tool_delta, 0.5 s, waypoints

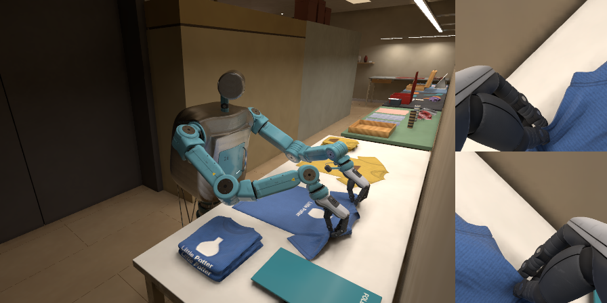R 361 571 752, 2 100 -1, 77 -2 -63, 0, tips 15 35 124, 21 48 125, 3 46 124. L 526 570 952, 2 100 -1, -77 2 63, 0, tips 16 -36 125, 22 -49 125, 5 -45 124. Base. Camera 1413, 0 34 94, 100 1 0

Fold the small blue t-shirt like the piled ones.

R500495443496500500500t504534484i497478488m503491495 L499506444504500500500t504466484i495523488m501508495
